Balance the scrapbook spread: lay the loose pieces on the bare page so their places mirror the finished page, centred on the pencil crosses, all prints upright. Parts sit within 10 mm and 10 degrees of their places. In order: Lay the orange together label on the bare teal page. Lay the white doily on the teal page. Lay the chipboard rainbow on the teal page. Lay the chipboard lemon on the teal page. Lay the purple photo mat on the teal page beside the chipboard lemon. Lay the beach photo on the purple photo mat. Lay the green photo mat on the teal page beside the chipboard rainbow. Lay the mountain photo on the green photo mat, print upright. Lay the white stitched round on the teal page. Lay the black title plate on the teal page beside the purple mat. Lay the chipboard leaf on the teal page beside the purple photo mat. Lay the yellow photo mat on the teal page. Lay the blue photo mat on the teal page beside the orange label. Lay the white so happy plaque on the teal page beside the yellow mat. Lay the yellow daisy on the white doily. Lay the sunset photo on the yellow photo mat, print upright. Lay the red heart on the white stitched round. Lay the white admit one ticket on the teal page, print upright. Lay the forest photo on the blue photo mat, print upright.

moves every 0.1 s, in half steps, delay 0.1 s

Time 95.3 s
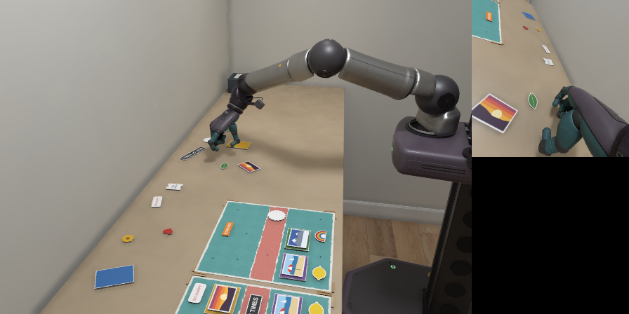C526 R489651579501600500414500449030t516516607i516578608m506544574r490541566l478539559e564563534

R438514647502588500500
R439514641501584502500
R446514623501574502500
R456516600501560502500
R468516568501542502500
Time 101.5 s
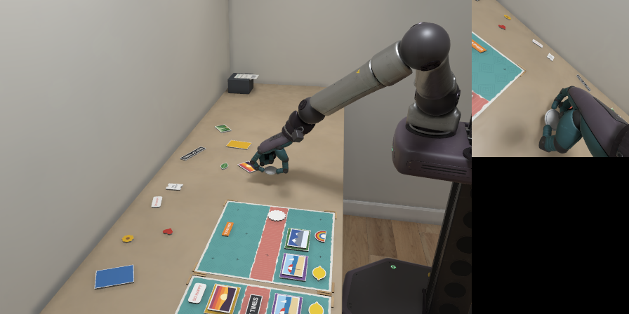C526 R528650529500600500403500523022t517521607i517570607m506545563r490543556l478542551e605545481

R591512362t500507498i501493498
R591514362
R591514362t500504498i501495498
R587516367t499505498i501494498
R577516381
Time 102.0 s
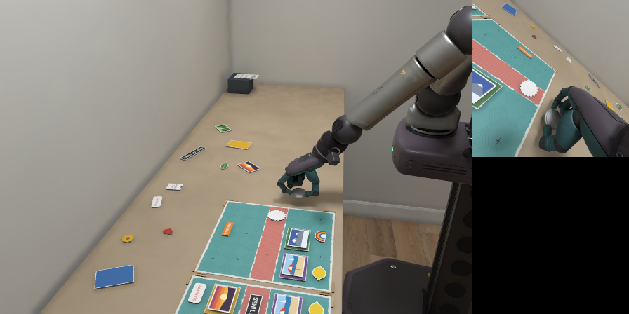C526 R546653500500600500403500523022t517521607i517571608m506545563r490543556l478542551e627536477

R564518403t499506498i501492497e522476520
R544518433t500506498e514494503
R526520461e509510488
R512522485t500505499i501493498e508522477
R505524495t500503499i501495498e507528471
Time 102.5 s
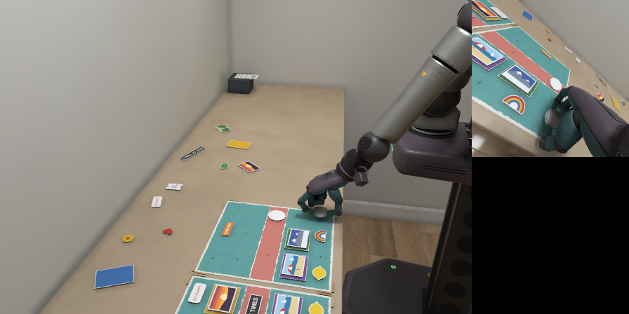C526 R557657484500600500403500523022t517521607i517571608m506545563r490543556l478542551e633531481

R502520500t500502499i501496499m500499502r500499501l501499501e507528473
R502514500i501497499e505522479
Rt500501500i500499500m500500501r500500501l500500501e503512488
Rt500499500i500501500m500501499r500501499l500501499e501506496
R500500502t499496500i499503500e498502500
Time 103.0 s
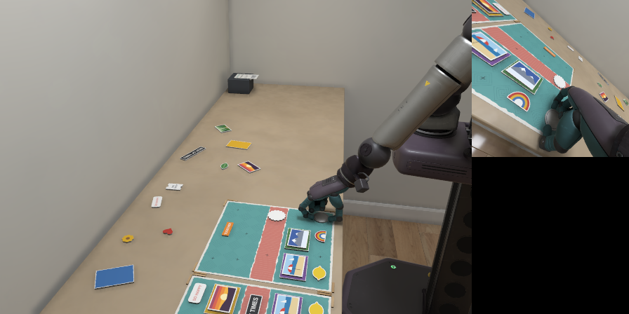C526 R557660483500600500403500523022t517521607i517571608m506545564r490542557l478542552e634536476

Rt499495500i499505500e498502500
Rt499497500m500499504r500498503l500500502e498500500
Rm500498507r500499503l500499504e498500500
Rm500498508r500498507l501497506e498500500
Rm500500506r500500504l501498503e498500501
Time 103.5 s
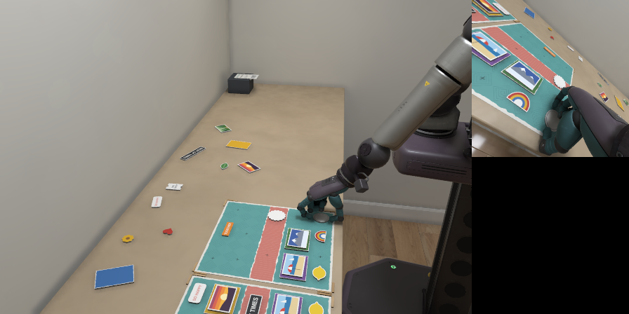C526 R557660483500600500403500523028t516517607i516576608m506544569r490542559l478542553e634536475

R501498502m500500504r500499503l501498504e497498503
R501496502r500500502e497494505
Rr500500502e497494505
Rr500500502l500500502e497496503
Rt500501500r500500502e498498501
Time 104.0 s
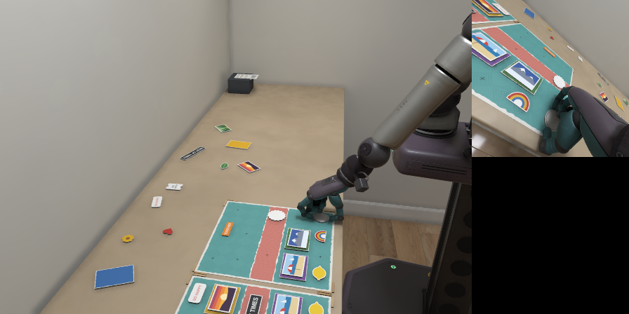C526 R557660483500600500403500523028t516517607i516576608m506544574r490541564l479539558e634535476

Re498500501
Rr500499501e498500500
Re500500500
Re500500500
Re498500500
Re498500501
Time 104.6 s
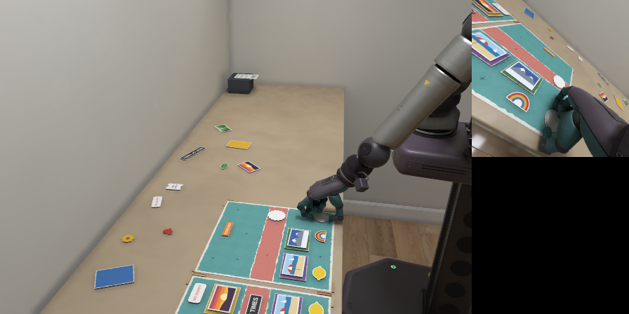C526 R557660484500600500403500523027t516518607i516576608m506544574r490540566l478539559e634535476

Re498500501
Re498500501
R501494502
R501486502
R499478504500500502500t500502499i500498499
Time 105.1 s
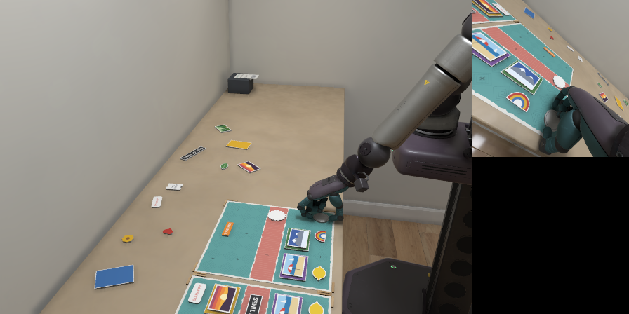C526 R557660484500600500403500523027t516518607i516576608m506544574r490540566l478539559e634535476

R494470509t501504499i501496499m500500499r500500499l501500499
R479468528502502500500t500501499i500499499m500500501r500500501l501500500
R454468552502506499500t500503499i500497499m500500499r500500499l500500499
R428472581504508499500t500499500i500499500m500500501r500500501l500500501
R408476603507510498500t500502500i500497500m500500499r500500499l500500499
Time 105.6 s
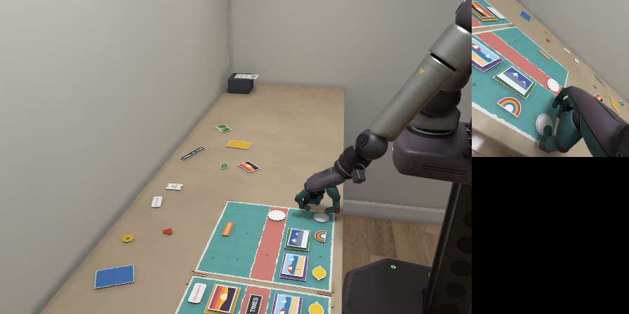C526 R554654487500600501403500524023t516520606i517573607m506543574r490540566l479539559e631529483

R396478618509512498500t501504500i501495500m500500497r500500497l501501498
R388480624509514498500t500499500i500500501m500500501r500500501l500500501
R388484626507514498500t500502500i500498500m501500500r500501500l501500500
R388486626507514498500t500499501i499503501m500500502r500500502l500500502
R387490628507514498500m500500501e398508602
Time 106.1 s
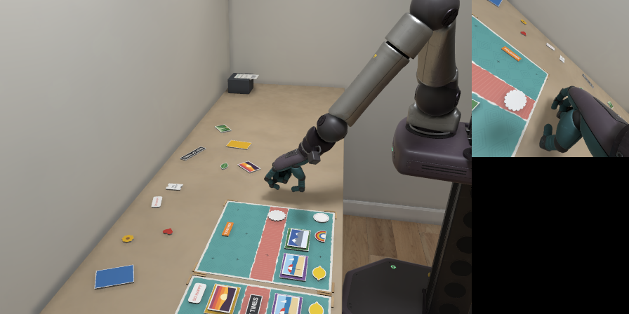C526 R533650509502600506405500532020t516522606i517570607m506543573r490540565l479539559e610526497

R387492628509514498500l500500501e404516602
R387494628509514498500
R387496628509514498500
R387500628507512498500
R387502628507512498500
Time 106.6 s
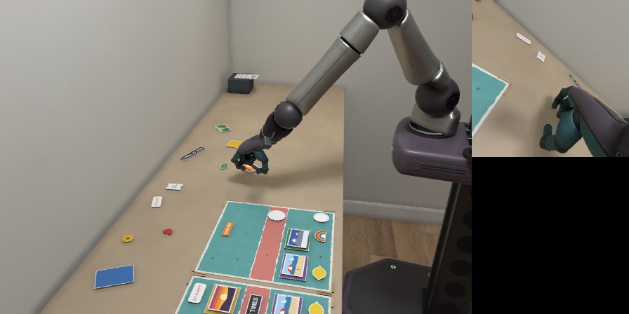C526 R510649535505599511409500541021t516522607i517572608m506543574r490540566l479539560e590529518

R387506628507512498500
R387508628507514498500
R388510626507514498500
R388510626507514498500e434596591
R392512623507512498500e437608585
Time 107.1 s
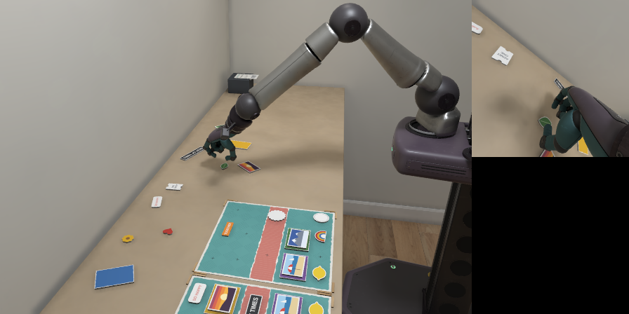C526 R486651561509598515413501549021t516522607i517572608m506543574r490540566l479539560e575542537

R396514618507512498500e443622578
R410516603506510500500
R426516582506508500500
R450516560504506501500
R470516536502504500500
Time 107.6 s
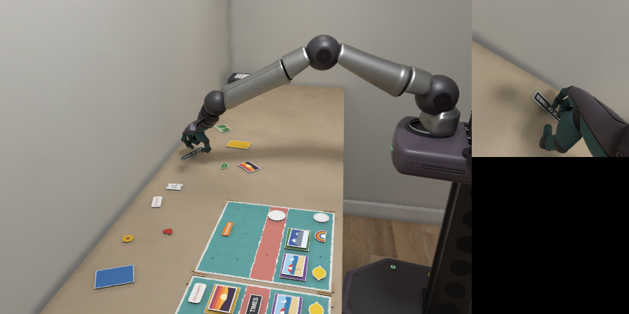C526 R466654584513597519417501556021t516522607i517572608m506543574r490540566l479539560e564565552

R486514521
hold
hold
hold
hold
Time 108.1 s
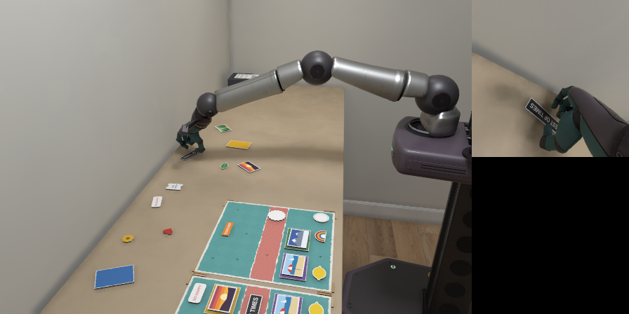C526 R461657588514597519418500557021t516522607i517572608m506543574r490540566l479539560e562575554

R502510500
R502520500
R502524500
R502520500t501505500i501495500
R502512500
Ri501495500
